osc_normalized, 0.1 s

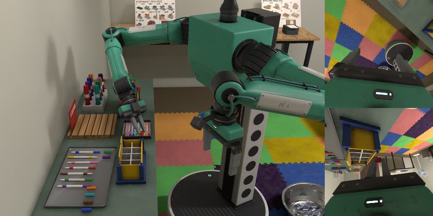R 465 18 130, -8 70 -71, -99 -12 0, 17. L 436 516 320, 0 0 -100, 0 -100 0, 110. Base. Camera 880 1067 850, -39 -79 -48, -90 44 0

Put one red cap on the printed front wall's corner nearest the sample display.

[0.002, 0.001, -0.027, 0.000, 0.000, 0.000, 1.00, 0.000, 0.000, 0.000, 0.000, 0.000, 0.000, -1.00, 0.000, 0.000, 0.000]
